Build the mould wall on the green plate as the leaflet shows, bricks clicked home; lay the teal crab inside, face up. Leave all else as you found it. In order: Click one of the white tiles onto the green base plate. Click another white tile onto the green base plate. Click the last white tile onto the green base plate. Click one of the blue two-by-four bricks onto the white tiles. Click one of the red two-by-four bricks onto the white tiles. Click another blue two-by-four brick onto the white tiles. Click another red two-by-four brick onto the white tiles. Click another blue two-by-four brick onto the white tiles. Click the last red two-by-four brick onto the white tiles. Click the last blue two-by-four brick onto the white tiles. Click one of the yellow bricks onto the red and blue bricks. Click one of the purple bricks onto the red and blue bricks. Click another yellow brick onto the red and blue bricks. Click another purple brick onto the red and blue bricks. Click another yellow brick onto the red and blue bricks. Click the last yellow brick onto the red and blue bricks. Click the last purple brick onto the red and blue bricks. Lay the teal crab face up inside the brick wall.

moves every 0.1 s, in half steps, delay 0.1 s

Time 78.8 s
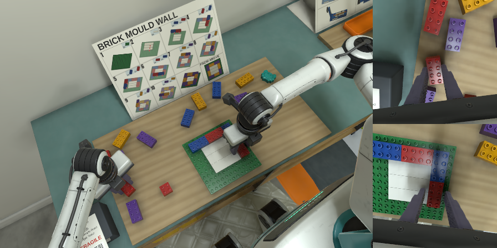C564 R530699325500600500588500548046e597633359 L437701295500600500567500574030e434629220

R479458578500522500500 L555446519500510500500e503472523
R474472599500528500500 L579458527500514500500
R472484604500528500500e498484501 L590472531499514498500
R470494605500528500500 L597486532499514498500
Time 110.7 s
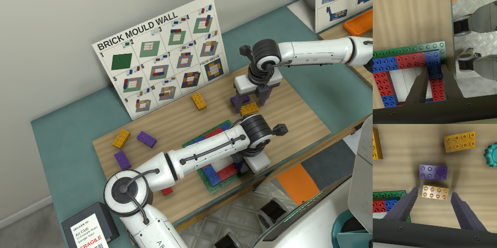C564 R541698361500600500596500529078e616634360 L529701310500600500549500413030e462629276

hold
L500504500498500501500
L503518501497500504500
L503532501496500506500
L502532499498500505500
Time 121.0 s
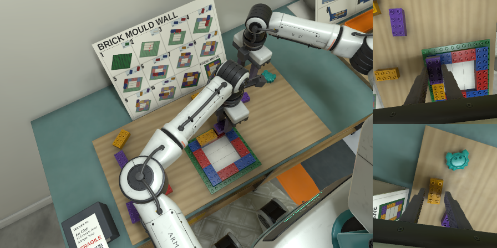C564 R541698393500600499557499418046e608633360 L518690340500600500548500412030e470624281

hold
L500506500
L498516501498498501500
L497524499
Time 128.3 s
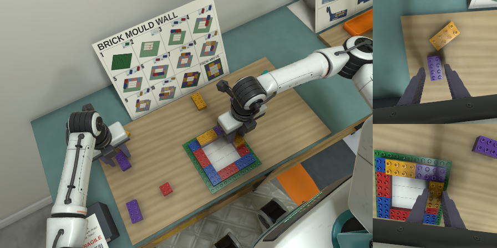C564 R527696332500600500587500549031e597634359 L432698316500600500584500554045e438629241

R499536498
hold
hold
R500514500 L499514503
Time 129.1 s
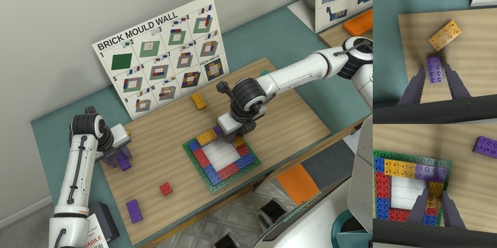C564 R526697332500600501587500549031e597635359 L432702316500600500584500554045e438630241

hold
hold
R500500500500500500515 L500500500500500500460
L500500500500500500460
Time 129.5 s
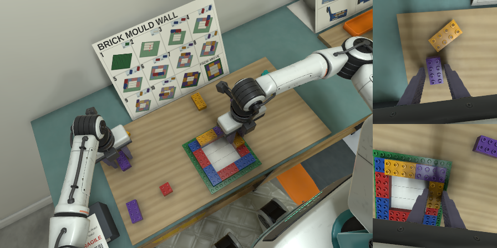C564 R526697332500600500587500549031e596635359 L432703316500600500584500554045e438630242

L500500500500500500460
L500500500500500500463
hold
hold
R500496500 L500498500
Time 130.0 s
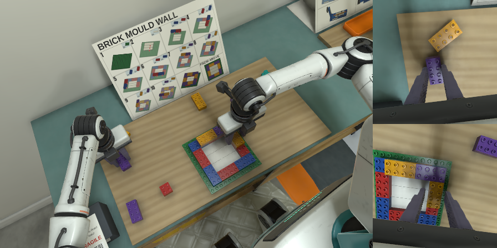C564 R526697332500600500587500549046e596635359 L432703316500600500584500554030e438630242

R500478500 L500478500
R501458506500502500532 L504454500
R508454534500504500500 L531438500
R514464567500506500500 L561436501498502501500
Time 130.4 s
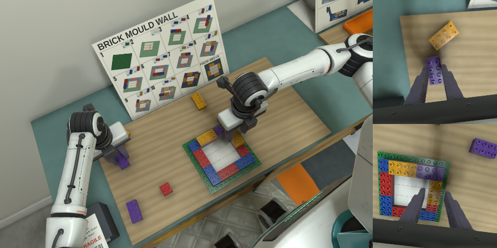C564 R527690333500600500587500549046e596632359 L433696316500600500584500554030e438628241

R518478589500508500500 L584448502
R520494597500508500500 L598464502499502498500
R520508597500508500500 L604478501e507482514
R521518595500508500500 L606482500499502498500
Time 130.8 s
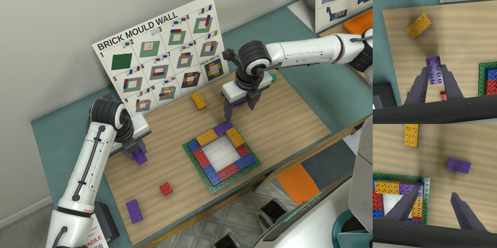C564 R531687353500600500590500543078e604630360 L452686317500600500585500553030e438623242

R519532587500508500500 L606486500
R516542575502508499500 L606490500499502498500
R510544551 L606492500
R505538527503504501500 L606494502
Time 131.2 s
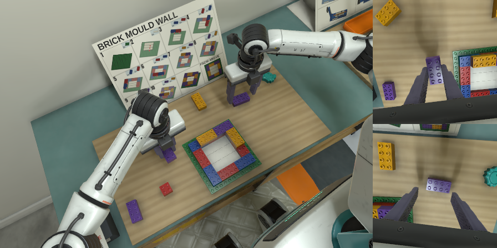C564 R535694370500600499592500538078e608632360 L475683317500600500585501552030e441621249

R503524510 L606498502500502500500
L606500502e535488552
Re500492500 L606502502501502497500e541488553
L606504500
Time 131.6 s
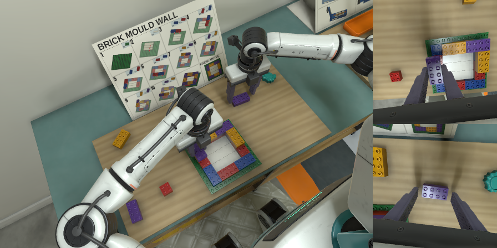C564 R535698372500600500593500537078e609635360 L498683317499600500586501551030e448619260

L604506501
L605510503500502500500
L602514502
L593520502
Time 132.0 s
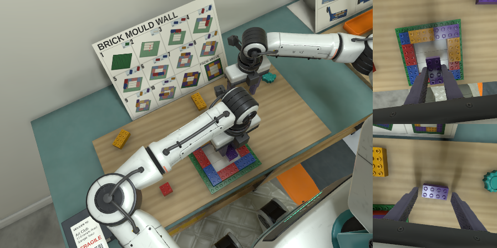C564 R535698372500600500593500537078e609634360 L521685318499600500587501550030e459618272

L570526501501502497500
L545526500
L521516501
hold
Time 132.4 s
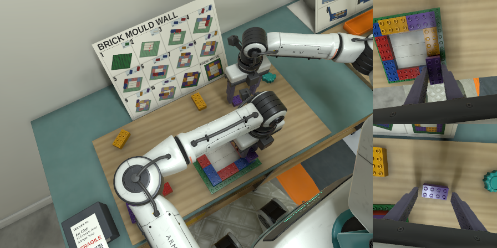C564 R535698372500600500593500537078e609634360 L534690318500600500587500549030e469621280

hold
hold
L499508498
L499516498
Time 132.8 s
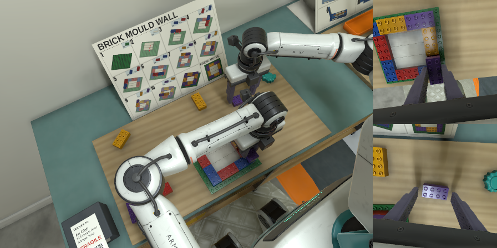C564 R535698372500600500593500537078e609634360 L535690318500600500587500549030e469621281

L498524501e500502500
L497526504e500502500
L496520502e497508499
L498510501
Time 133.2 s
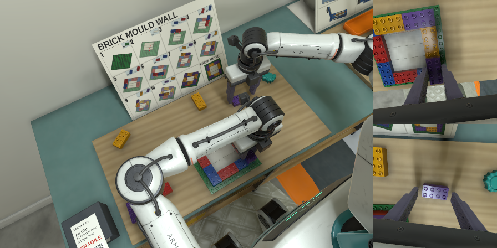C564 R535698372500600500593500537078e609634360 L534695318500600500587500549030e469622281

L501504502
L502502504
hold
L500504500
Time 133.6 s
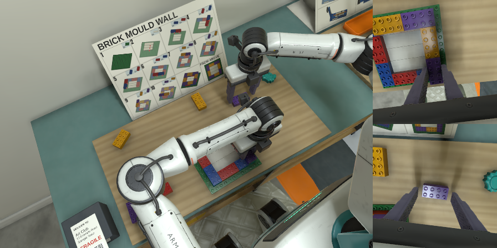C564 R535698372500600500593500537078e609634360 L534696318500600500587500549030e470623281

L499520498
L499534498
L499534498
hold
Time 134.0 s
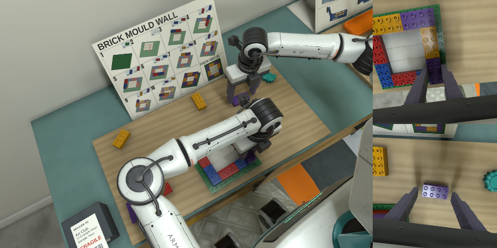C564 R535698372500600501593500537078e609634360 L534697318500600500587500549030e469624281

hold
hold
R499512503 L499514498
R499522503 L499502498
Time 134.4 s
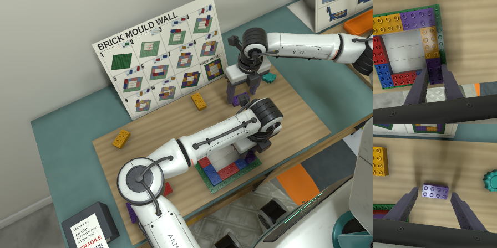C564 R535698372500600501593500537078e609634360 L534697318500600500587500549030e469624281

R501524502 L499498498
R503518501
R500510500
R500504500
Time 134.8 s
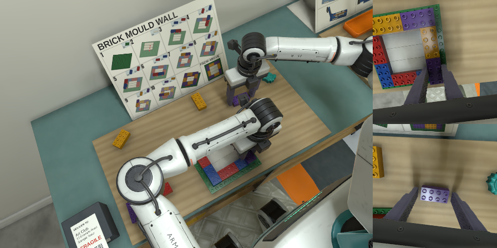C564 R535703372500600500593500537078e609636360 L534697318500600500587500549030e469624281

hold
R500500500500500500460 L500500500500500500515
R500500500500500500460
R500500500500500500460
R500500500500500500460
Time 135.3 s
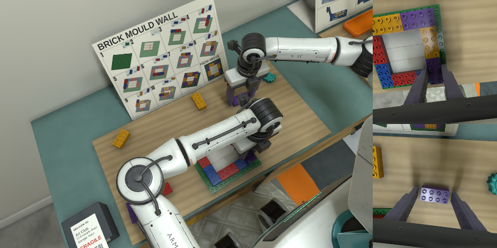C564 R535703372500600500593500537069e609636360 L534697318500600500587500549041e469624281

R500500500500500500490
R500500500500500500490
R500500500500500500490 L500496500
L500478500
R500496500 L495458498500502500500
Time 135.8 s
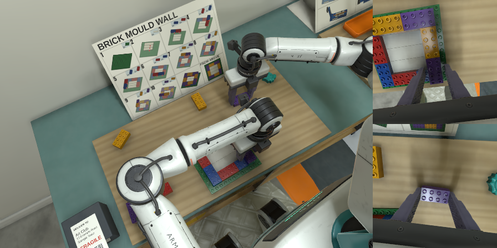C564 R535703372500600500593500537063e609636360 L534696318500600500587500549045e469624281

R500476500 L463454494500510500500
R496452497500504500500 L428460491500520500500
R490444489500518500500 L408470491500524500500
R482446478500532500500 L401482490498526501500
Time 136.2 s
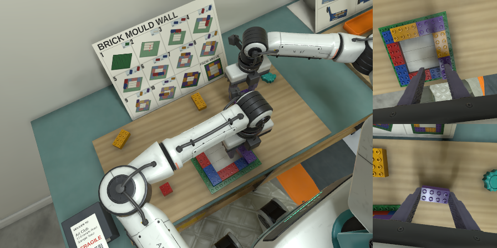C564 R535696372500600500594500534063e609634360 L524686317501600501591499540045e463620276

R472456467499538498500 L400490492498526501500e444498443
R465466457499538498500 L399494495499524503500e451494444
R460476453500538500500 L398496498501524502500
R459480451500538500500 L398496502500526500500
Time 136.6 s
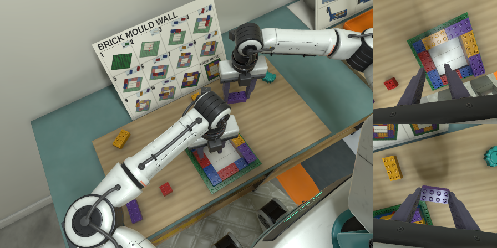C564 R528687364500600500600500507063e603629360 L502684316500600500597500522045e451619263

R459484449498538501500 L398498507500526500500
R459488449498538501500 L398502511499524503500
R459492449498538501500 L401504517499524503500
R459494449500538500500 L401506521501526502500
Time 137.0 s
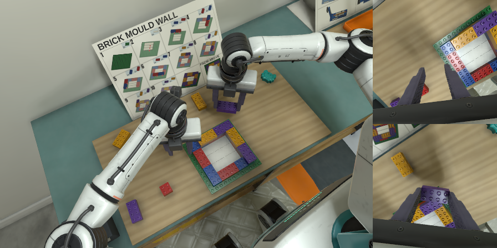C564 R519684353500600500598500478063e594628359 L480684317500600500600500504045e443621253

R457496450500538500500 L400508524501526502500
R457498450501538502500 L402508527501526502500
R459500449501540502500 L404510533501524502500e503500505
R459502449500540500500 L406514536501524502500
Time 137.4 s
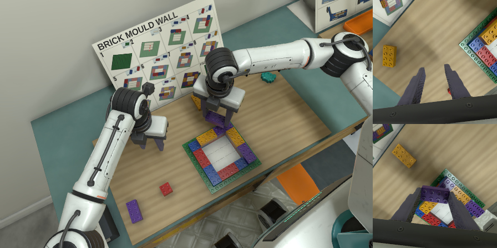C564 R510683342500600500587500451063e584627356 L458686323501600500599499484045e441624250

R458504447498538501500 L408518540501526502500
R457508450499538503500 L411524541501526502500
R459512451501538502500 L418530542501524502500
R459518451500538500500 L428536539501522502500
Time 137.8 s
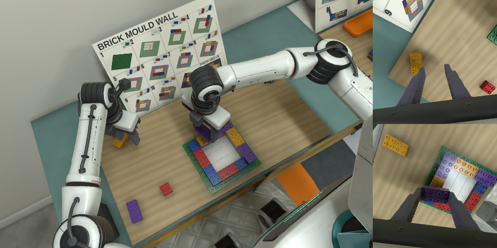C564 R501685331500600500569500428063e574627351 L438690331501600499594499466045e444625255

R466524459500534500500 L449540528502518504500
R477528471498528501500 L471536517502514504500
R488518486499516503500 L489522510
hold
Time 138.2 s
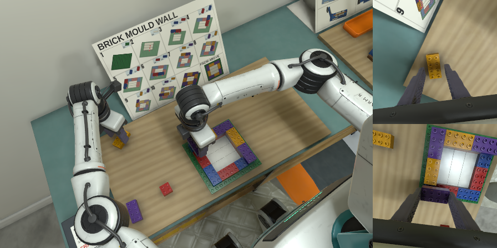C564 R494690323500600500550500414063e566629346 L429698335501600499589499455045e450629264

R500500500500500500500
L500500500
hold
hold
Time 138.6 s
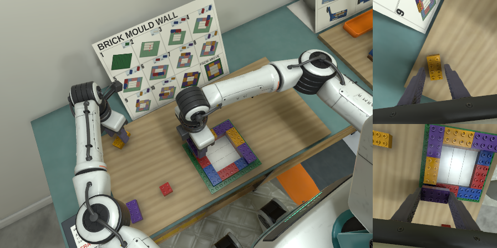C564 R494690323500600500549500413063e566629346 L429698336500600500589500455045e451630264

R502506499
R500516500
R501524502
R501526502
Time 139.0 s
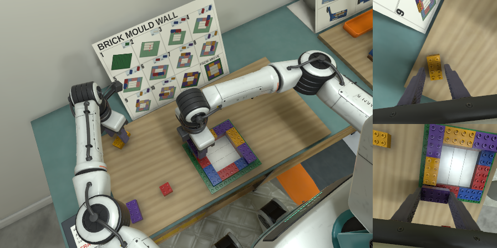C564 R494692323500600500550500413063e566630346 L429698336500600500589500455045e450630264

R501520502500502500500
R503512501
R504504498
hold
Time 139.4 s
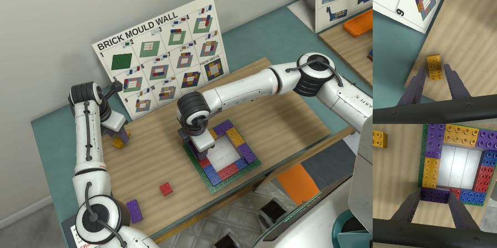C564 R495696323500600500549500413063e566632346 L429698336500600500589500455045e450630264

hold
R500504500
R498518501
R498532501
R498534501
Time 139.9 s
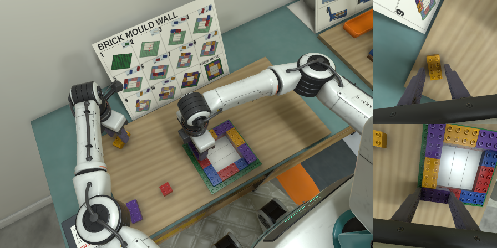C564 R495696323500600500549500413063e566633346 L429698336500600500589500455045e450630264

hold
hold
R500514500 L498514501
R500502500 L498524501500502500500
R498498501 L500526500
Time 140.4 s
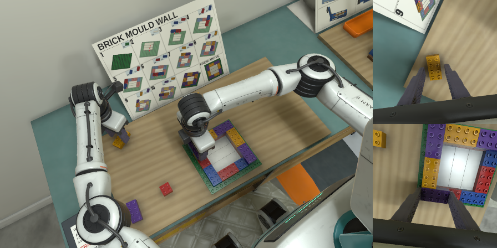C564 R495697323500600500549500413063e566633346 L429699336500600500589500455045e450630264

L500518500
R500498500
L501502502
hold
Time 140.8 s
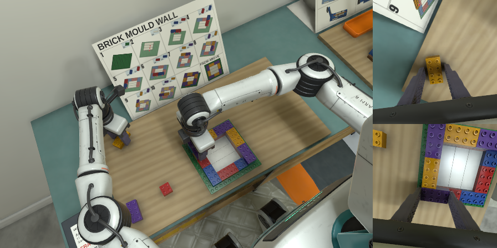C564 R495697323500600500549500413063e566633346 L429703336500600500589500454045e450632264

R500498500499500498511 L500500500500500500460
L499500498500500500460
L500500500500500500460
hold
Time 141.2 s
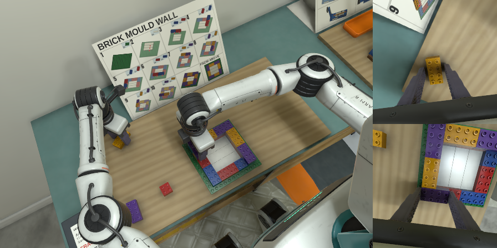C564 R495697323500600499549499413073e566633346 L429703336500600500589500454045e450632264

L500502500500500500461
hold
R500498500
R500478500
R501458506500496500472
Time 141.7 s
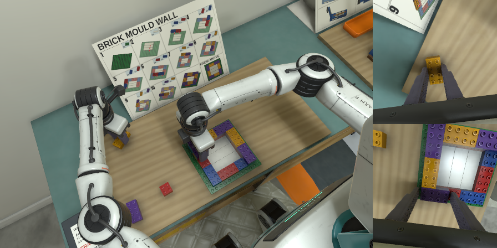C564 R495696323501600499549499413074e566633346 L429703336500600500589500454030e450632264

R501454538501482502500
R503462572500470500500 L500498500
R505476594500466500500 L500478500
R506490600500464500500 L504452500500496500500e493472495
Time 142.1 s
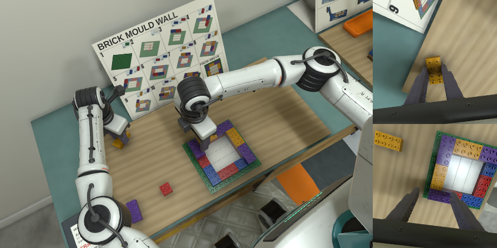C564 R495687331500600500559500419063e568628347 L429703336500600500589500454030e450632264

R507500602502464499500 L527434491502484499500e483460480
R505508598503464501500 L553432480499472498500
R503512581503462501500 L575444471499466498500
R504514561500462500500 L591460467499466498500
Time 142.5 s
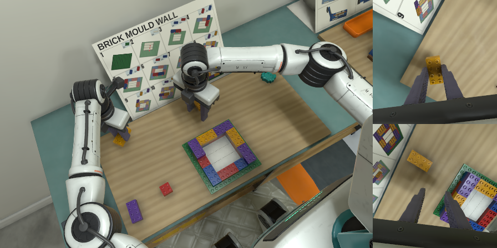C564 R496687353500600500579499438046e571627349 L435691334499600501594501465030e447625259

R500512540500464500500 L598474464499466498500
R499510530503464501500 L600482463498464496500
R501512524503464501500 L600488463498464496500e494490488
R502512521500464500500 L600492463499464498500e497484490
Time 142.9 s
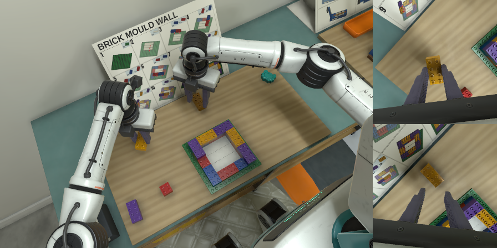C564 R497689363500600500593500462046e570628348 L455684326499600501600501490030e443623252

R501512520500464500500 L603496464499464498500e501488497
R500512518501464502500 L603500464499464498500e505498509
R500512518501464502500 L603504464499464498500e508500516
R501514515502464499500 L603510464499464498500e510500520
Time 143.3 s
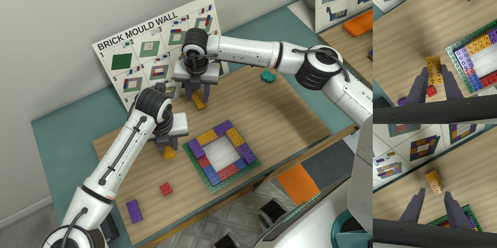C564 R497692367500600500599500489046e570629348 L476683318499600501599501517030e443620251

R499514512502464499500 L596516465498466496500e515500526
R498512510500464500500 L589520468498468496500
R502516508500464500500 L567528477499474498500
R501514506500464500500 L541530484500482500500
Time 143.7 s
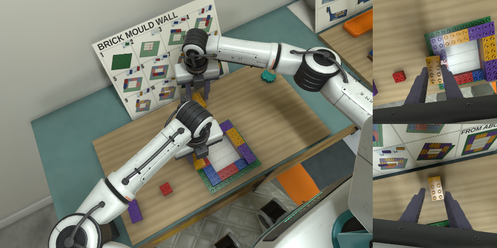C564 R497695370500600500599500516046e568630348 L497686311500600500591500542030e446620256

R500514504500464500500 L519518493
R500512500500466500500 L506506499499498498500
R500508500500478500500
hold
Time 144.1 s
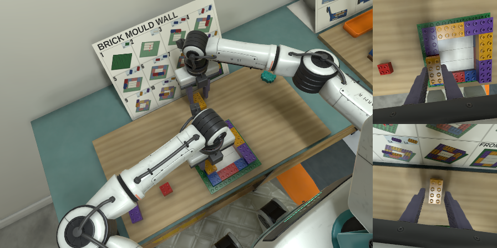C564 R497698371500600500591500542046e568631347 L503690309500600500587500549030e447622259

hold
hold
L499506498
L499514498
R500500500 L497524499
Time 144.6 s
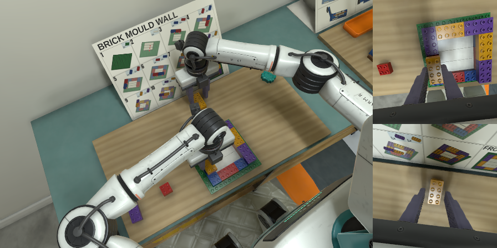C564 R497698371500600500589500545046e568631347 L503691309500600500587500549030e447622259

L496526502
L496520502
L499512503
L502504504
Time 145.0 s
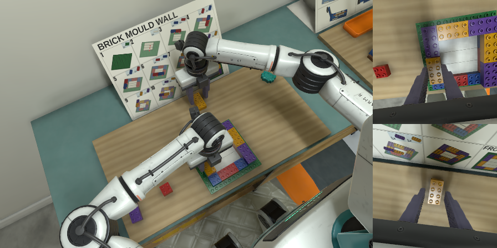C564 R497698371500600500589500545046e568631347 L502695309500600499587500549030e447625259

L504502503
hold
L500504500502500499500
L499520498
